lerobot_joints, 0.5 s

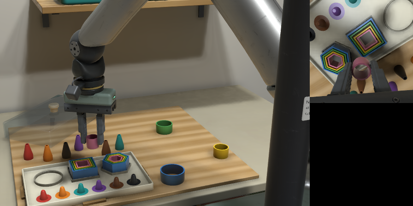R joints -52 30 -16 104 11 47 60, 433 321 94, 0 0 -100, 50 87 0, 30. Torso joints 515. Base. Camera -519 507 537, 88 -32 -35, -34 -94 0
{"j1.pos": -52.0, "j2.pos": 30.3, "j3.pos": -16.3, "j4.pos": 104.2, "j5.pos": 11.2, "j6.pos": 46.9, "j7.pos": 60.1, "grip.pos": 27, "t1.pos": 515.4, "forward.pos": 0.0, "left.pos": 0.0, "turn_left.pos": 0.0}

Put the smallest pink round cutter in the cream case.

{"j1.pos": -58.6, "j2.pos": 38.6, "j3.pos": -14.4, "j4.pos": 93.1, "j5.pos": 11.9, "j6.pos": 49.5, "j7.pos": 69.4, "grip.pos": 23, "t1.pos": 515.4, "forward.pos": 0.0, "left.pos": 0.0, "turn_left.pos": 0.0}
